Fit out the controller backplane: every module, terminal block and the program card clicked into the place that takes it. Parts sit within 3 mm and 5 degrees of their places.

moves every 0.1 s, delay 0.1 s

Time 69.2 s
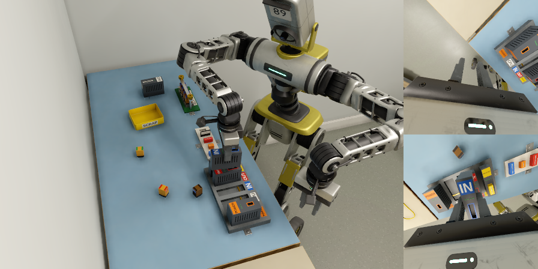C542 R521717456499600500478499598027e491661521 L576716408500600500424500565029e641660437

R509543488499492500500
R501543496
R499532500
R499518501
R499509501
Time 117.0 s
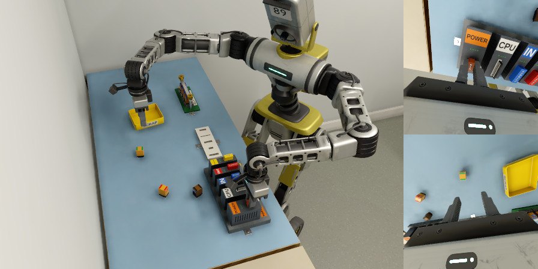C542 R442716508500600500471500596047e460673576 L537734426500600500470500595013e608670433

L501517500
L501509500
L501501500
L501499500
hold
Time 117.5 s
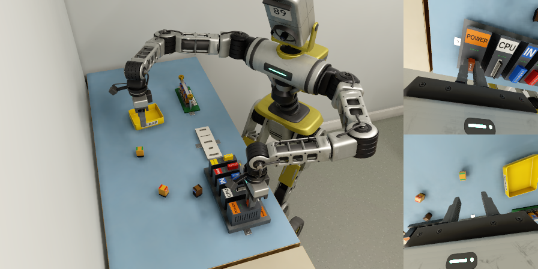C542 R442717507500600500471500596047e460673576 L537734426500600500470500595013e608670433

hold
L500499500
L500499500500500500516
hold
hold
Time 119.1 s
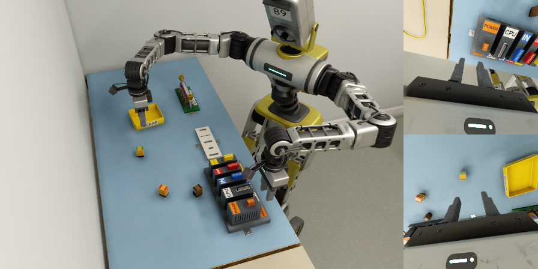C542 R442716507500600500471500596047e460673576 L546713418500600500470500595029e617661434

hold
hold
hold
hold
hold
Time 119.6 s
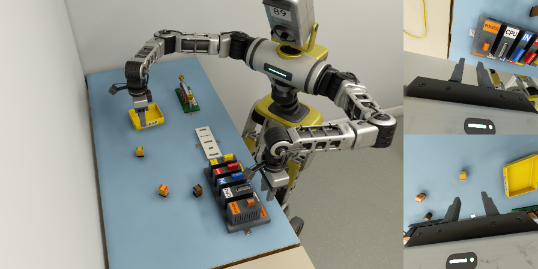C542 R442716507500600500471500596047e460673576 L546713418500600500470500595029e617661434

hold
hold
hold
hold
hold
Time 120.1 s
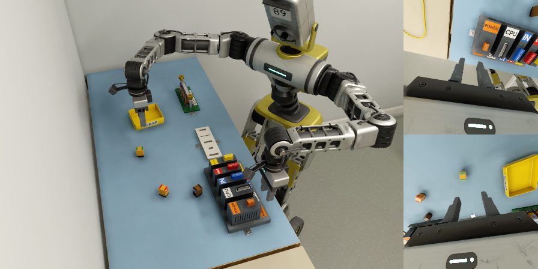C542 R442716507500600500471500596047e460673576 L546713418500600500470500595029e617661434

done
